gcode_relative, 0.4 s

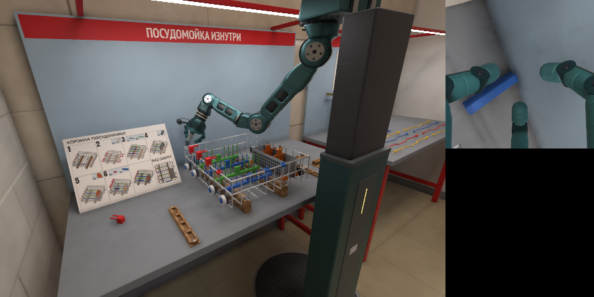R 558 327 159, 58 13 -80, 60 -74 31, 48, tips 0 -32 153, 28 16 152, -28 16 152. Base. Camera -480 731 505, 81 -47 -34, -51 -86 -4

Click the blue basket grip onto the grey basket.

G91 G1 X1.2 Y-22.2 Z-27.8 A2.5 B9.4 C-12.9 S47.9
